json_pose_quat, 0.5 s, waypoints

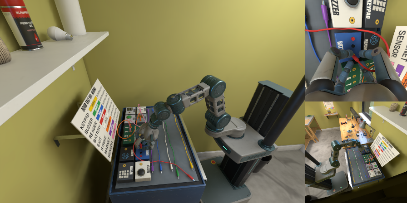R 721 35 1032, 43 -7 -90, 52 -80 31, 29, tips 0 -25 158, 24 0 157, 0 24 157, -24 0 158. Base. Camera 771 561 1676, -19 -81 -55, -97 23 -1
{"arm": {"position": [0.721, 0.035, 1.032], "rotation": [0.102, 0.926, 0.302, 0.199], "gripper": 0.029, "thumb": [0.000, -0.025, 0.158], "index": [0.024, 0.000, 0.157], "middle": [0.000, 0.024, 0.157], "ring": [-0.024, 0.000, 0.158]}, "base": [0.000, 0.000, 0.000]}

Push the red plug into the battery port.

{"arm": {"gripper": 0.009, "thumb": [0.000, -0.012, 0.158], "index": [0.015, 0.000, 0.157], "middle": [0.000, 0.015, 0.158], "ring": [-0.013, 0.000, 0.158]}}
